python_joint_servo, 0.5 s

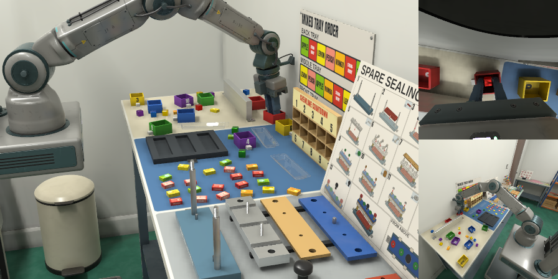R joints 8 59 24 67 -25 49 3, 744 54 25, 16 4 -99, 25 -97 0, 22. Torso joints 504. Base. Camera 206 -1472 558, 20 91 -36, 97 -22 -3
arm.servo_j([0.144, 1.032, 0.411, 1.171, -0.430, 0.856, 0.061])
arm.gripper.move(0.022)
torso.move(0.504)
base.move(0.000, 0.000, 0.000)

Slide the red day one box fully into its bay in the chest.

arm.servo_j([0.044, 0.993, 0.295, 1.122, -0.330, 0.947, 0.471])
